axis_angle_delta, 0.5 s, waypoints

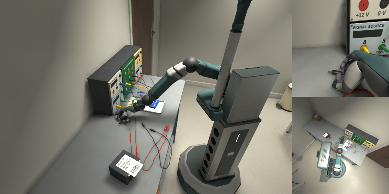R 76 766 6, -48 52 -71, 73 68 0, 12, tips 17 28 106, 17 66 108, 6 44 74. Base. Camera -839 797 857, 79 -18 -58, -22 -98 0

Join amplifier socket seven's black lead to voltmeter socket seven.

position: 0.0 0.0 -1.3; rotation: 0.72 -0.33 -0.61 0.2; gripper: 0.4; thumb: 0.0 0.5 0.0; index: 0.1 -0.6 0.0; middle: 0.0 0.0 0.0
base: 0.0 0.0 0.0
